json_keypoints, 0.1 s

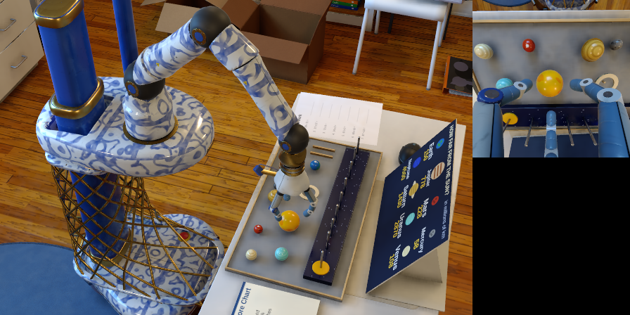R 532 -131 90, 0 1 -100, 53 85 1, 68, tips 0 -42 147, 36 21 147, -36 21 147. Camera 782 -1259 1378, -24 68 -69, 95 31 -3
{"arm": {"points": [531.4, -132.1, 209.6, 508.6, -168.5, 89.2, 555.2, -93.7, 90.0], "thumb": [0.0, -42.3, 146.8], "index": [36.3, 21.0, 146.6], "middle": [-36.3, 21.0, 146.6]}}

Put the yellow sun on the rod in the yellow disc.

{"arm": {"points": [531.0, -132.6, 205.8, 508.1, -168.9, 85.4, 554.8, -94.2, 86.2], "thumb": [0.0, -42.0, 147.1], "index": [36.4, 21.4, 146.4], "middle": [-36.4, 21.4, 146.4]}}
